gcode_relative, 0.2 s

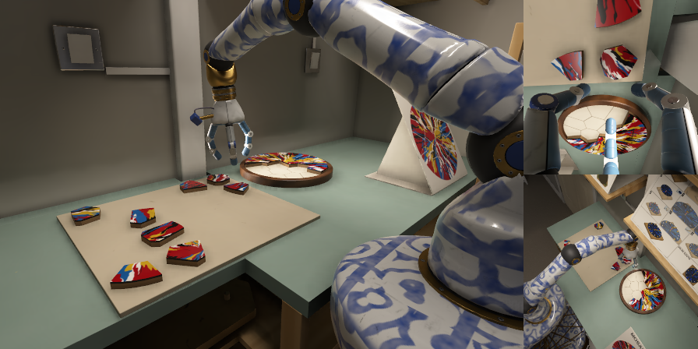R 658 -72 78, -4 -11 -99, 83 -56 3, 68, tips 0 -42 147, 36 21 146, -36 21 146. Base. Camera 29 421 294, 68 -66 -32, -69 -72 1

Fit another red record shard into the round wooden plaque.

G91 G1 X4.5 Y23.9 Z-13.2 A3.5 B-0.8 C15.3 S67.9
